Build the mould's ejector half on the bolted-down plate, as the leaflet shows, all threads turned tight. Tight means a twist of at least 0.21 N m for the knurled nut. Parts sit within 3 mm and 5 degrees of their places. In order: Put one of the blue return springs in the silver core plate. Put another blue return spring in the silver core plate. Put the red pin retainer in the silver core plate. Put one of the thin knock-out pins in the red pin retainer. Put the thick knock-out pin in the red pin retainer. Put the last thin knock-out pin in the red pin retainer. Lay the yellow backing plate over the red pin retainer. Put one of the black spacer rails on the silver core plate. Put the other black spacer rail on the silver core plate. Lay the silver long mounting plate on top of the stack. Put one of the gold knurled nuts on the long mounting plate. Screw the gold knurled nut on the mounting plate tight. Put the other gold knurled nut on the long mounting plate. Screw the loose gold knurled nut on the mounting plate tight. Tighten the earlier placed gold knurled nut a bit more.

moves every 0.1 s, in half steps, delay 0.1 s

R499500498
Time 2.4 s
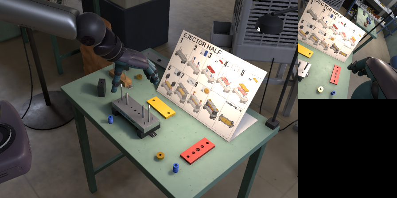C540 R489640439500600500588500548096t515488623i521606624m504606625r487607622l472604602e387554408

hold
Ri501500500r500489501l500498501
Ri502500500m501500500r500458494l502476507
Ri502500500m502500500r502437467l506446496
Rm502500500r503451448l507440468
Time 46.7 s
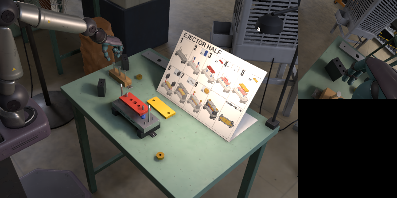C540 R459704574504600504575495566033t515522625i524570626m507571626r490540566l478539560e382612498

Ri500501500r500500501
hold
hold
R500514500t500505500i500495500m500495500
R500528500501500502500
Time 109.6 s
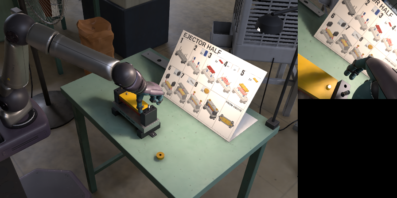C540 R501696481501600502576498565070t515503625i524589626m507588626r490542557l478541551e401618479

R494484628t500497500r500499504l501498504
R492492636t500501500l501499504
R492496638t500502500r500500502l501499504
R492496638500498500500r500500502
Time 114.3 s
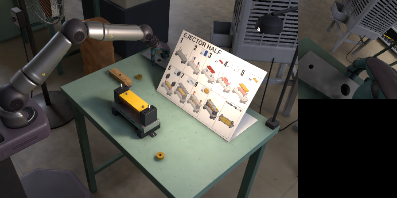C540 R515727604501600501574499568063t515506624i524583625m506584625r490540566l479539559e429648532

Rt500505500i499500500m500498500
Rt500506500i500501500m500500499
Rt500501500i500499500m500499500
Rt500514500i500492500m500493499r500500499l500501499
Rt501527497i499486498m500486497r500500497l500500498
Rt502536493i498482497m500482495l501500497
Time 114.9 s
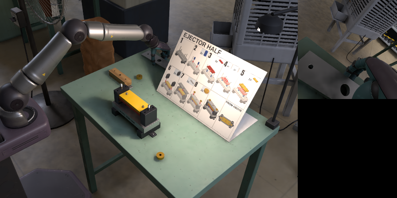C540 R515727604501600501574499568055t515510624i524580626m506580625r490540565l479539559e429648532

Rr500500497l501501497
Rt503536491i498481496m499482495r500500497
Rt503535492r500500497l500500498
R500502498r500500497l500500498
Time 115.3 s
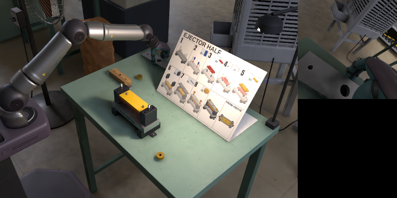C540 R515727604500600501574499568052t515512624i523579625m506579625r490540561l479540555e429648532

R500496498i499482497l500500498
R499492498r500501497l500501498
R499486498
R497470497
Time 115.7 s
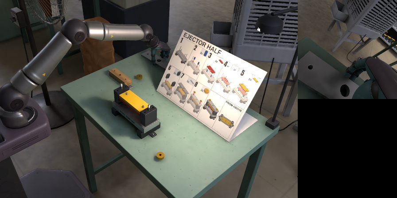C540 R515727604500600501574499568052t515512624i524579625m506578625r490541558l479540553e429648532

R491450494501502496500r500501499l500501499
R469426482
R442410468
R411408452t502536491r499501499
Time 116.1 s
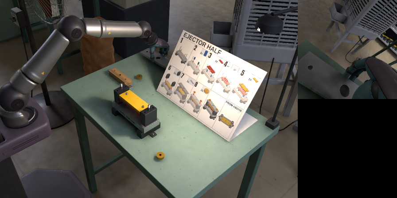C540 R513721602502600501574498567052t515511625i524578625m506578625r490542557l478542552e426644531

R395416440500502500500
R387424432
R391432425
R400434410500502502500
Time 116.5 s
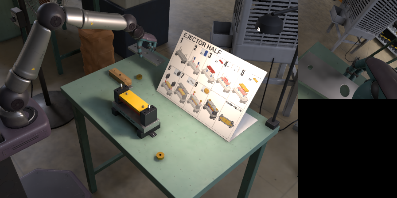C540 R496708593502600501575498566052t515512624i524579626m506578625r490542556l478542551e412628523

R416438396
R438442380
R457446369
R480452361
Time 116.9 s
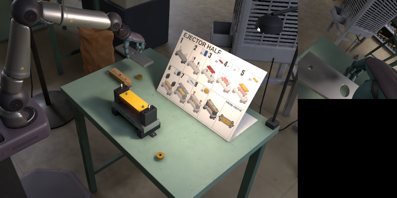C540 R483700576502600501575498566052t515512624i524579626m506579625r490542556l478542551e397617510

R495456357
R506460355500502500500
R508462356
R508462356
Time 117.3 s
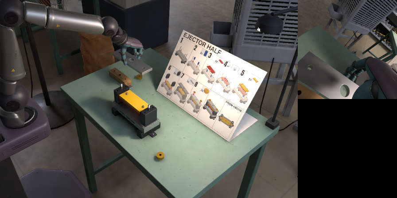C540 R482694552502600501576498565052t515512624i524579626m506579625r490542556l478542551e387613499

R510462356
R510464354
R510464354
R510464354
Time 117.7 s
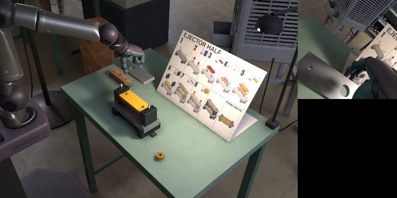C540 R484689529502600501576498565052t515512624i524579626m506579625r490542556l478542551e382612494

R510464356
R509468358500502500500
R507478366
R506502399
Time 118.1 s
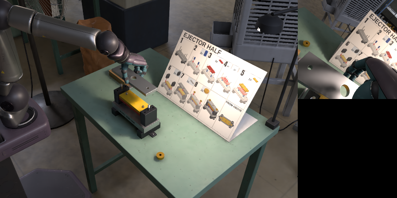C540 R487685505502600501576498565052t515512624i524579626m506579625r490542556l478542551e382612492

R503526437
R499526471
R496516489
hold
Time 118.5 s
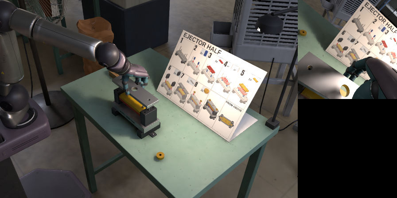C540 R488689494502600501576498564052t515512624i524579626m506579625r490542556l478542551e385613490

R496494499
hold
hold
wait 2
R496492501
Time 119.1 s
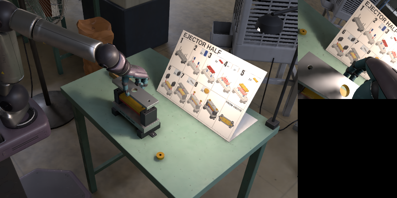C540 R488689494502600501576498564052t515512624i524579626m506579625r490542556l478542551e385613490

hold
hold
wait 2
R498496501
R498500501
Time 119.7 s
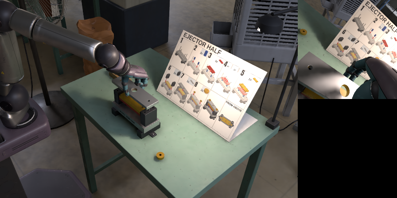C540 R487689494502600501576498564052t515512624i524579626m506579625r490542556l478542551e385613490

R498504501
R498504501
R498506500
R498506500
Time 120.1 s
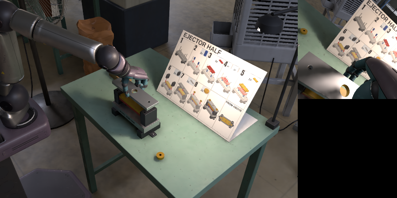C540 R487691495502600501576498564052t515512624i524579626m506579625r490542556l478542551e386613490

hold
hold
hold
hold
R496502499
